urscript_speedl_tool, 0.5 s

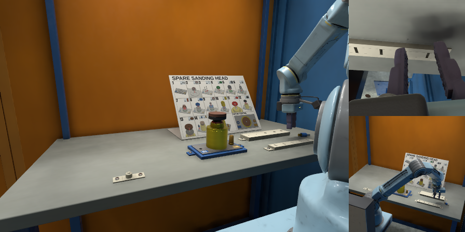R 446 167 667, 4 100 -6, 78 0 63, 30. Camera 229, 0 18 98, 100 1 0

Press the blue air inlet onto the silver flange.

speedl(in_tool([-0.054, 0.143, 0.025, 0.14, 0.72, -1.02]), a=5)
rq_move(149)
